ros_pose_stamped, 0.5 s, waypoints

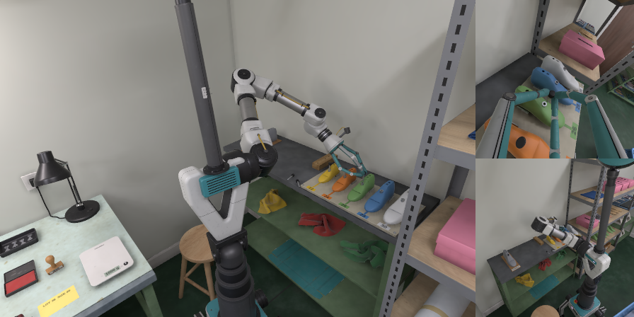R -73 -609 106, -79 -22 -57, -23 97 -5, 7, tips 0 -19 200, 5 3 199, -5 3 199. Base. Camera -764 304 813, 78 -39 -49, -49 -87 -9
pose: {position: {x: -0.0733, y: -0.6093, z: 0.1065}, orientation: {x: 0.091, y: -0.880, z: 0.077, w: 0.459}}
gripper: {position: 0.0073}
thumb: {thumb_x: 0.0000, thumb_y: -0.0190, thumb_z: 0.2003}
index: {index_x: 0.0051, index_y: 0.0025, index_z: 0.1986}
middle: {middle_x: -0.0047, middle_y: 0.0026, middle_z: 0.1987}
base: {forward: 0.0000, left: 0.0000, turn_left: 0.000}

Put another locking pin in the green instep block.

pose: {position: {x: -0.0715, y: -0.6103, z: 0.1005}, orientation: {x: 0.085, y: -0.883, z: 0.087, w: 0.453}}
gripper: {position: 0.0000}
thumb: {thumb_x: 0.0000, thumb_y: -0.0052, thumb_z: 0.1961}
index: {index_x: -0.0029, index_y: -0.0090, index_z: 0.1937}
middle: {middle_x: 0.0023, middle_y: -0.0061, middle_z: 0.1951}
base: {forward: -0.0001, left: -0.0001, turn_left: 0.000}
